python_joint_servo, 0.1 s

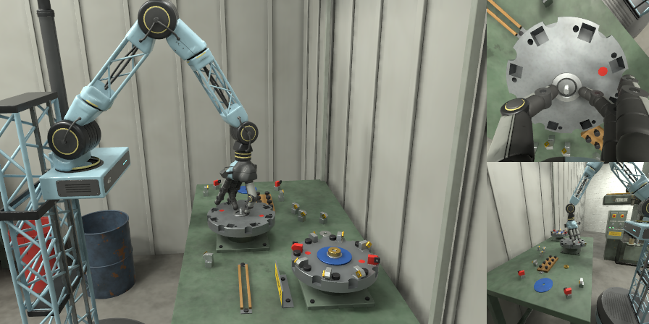R joints 7 37 11 116 -21 34 -109, 624 -1 982, -7 -9 -99, -65 76 -3, 37, tips 0 -30 176, 30 102 174, 0 30 178, -30 102 174. Torso joints 624. Base. Camera 631 -1371 1595, 0 95 -31, 100 -1 -3
arm.servo_j([0.120, 0.638, 0.199, 2.022, -0.372, 0.596, -1.907])
arm.gripper.move(0.037)
arm.move_thumb(0.000, -0.030, 0.176)
arm.move_index(0.030, 0.102, 0.174)
arm.move_middle(0.000, 0.030, 0.178)
arm.move_ring(-0.030, 0.102, 0.174)
torso.move(0.624)
base.move(0.000, 0.000, 0.000)

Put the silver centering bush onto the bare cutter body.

arm.servo_j([0.147, 0.647, 0.221, 2.015, -0.359, 0.603, -1.939])
arm.gripper.move(0.022)
arm.move_thumb(0.000, -0.005, 0.166)
arm.move_index(0.030, 0.107, 0.170)
arm.move_middle(0.000, -0.008, 0.162)
arm.move_ring(-0.030, 0.107, 0.170)
